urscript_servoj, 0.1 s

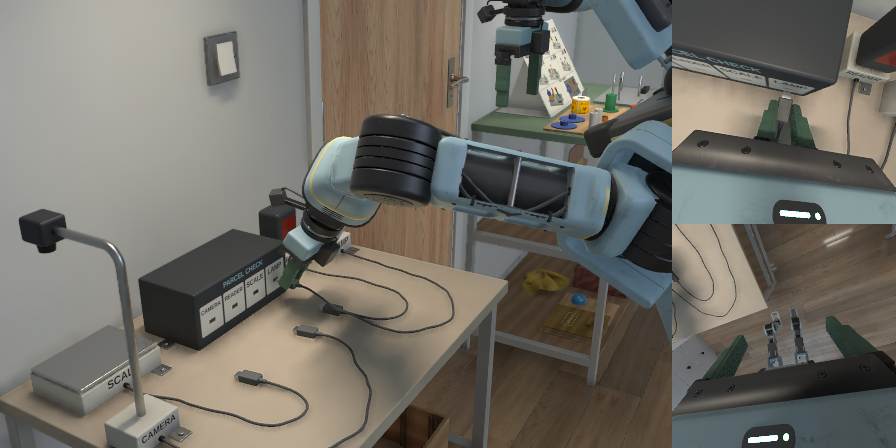R joints 155 26 -92 97 -55 100 -106, 423 -88 328, 0 0 -100, 0 -100 0, 110. L joints -40 138 48 96 74 -47 69, 640 298 50, 50 5 -86, 11 -99 0, 18. Torso joints 397. Base. Camera -157 1154 628, 58 -72 -38, -78 -62 -2
servoj([2.7009, 0.4476, -1.6017, 1.6875, -0.9546, 1.7423, -1.8532]) # right
rq_move(0) # right
servoj([-0.6925, 2.4080, 0.8400, 1.6720, 1.2960, -0.8258, 1.1979]) # left
rq_move(213) # left
set_torso([0.397])
set_base([0.000, 0.000, 0.0000])

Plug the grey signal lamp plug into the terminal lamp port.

servoj([-0.6999, 2.4199, 0.8438, 1.6441, 1.3131, -0.8200, 1.1773]) # left
rq_move(255) # left
set_base([0.000, 0.000, 0.0001])
